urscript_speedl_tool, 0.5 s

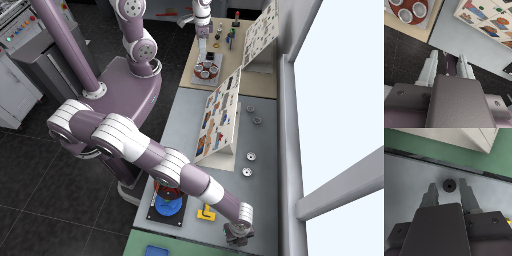R 140 904 83, 5 98 -20, -98 1 -20, 41. L 24 606 829, 0 100 -1, 8 -1 -100, 38. Base. Camera 1737, -3 84 55, 100 3 0

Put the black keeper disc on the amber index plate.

speedl(in_tool([-0.006, 0.002, 0.032, 0.00, 0.00, 0.00]), a=5) # right
rq_move(143) # right
speedl(in_tool([0.000, 0.000, 0.000, 0.00, 0.00, 0.00]), a=5) # left
rq_move(152) # left
set_base([0.000, 0.000, 0.000])
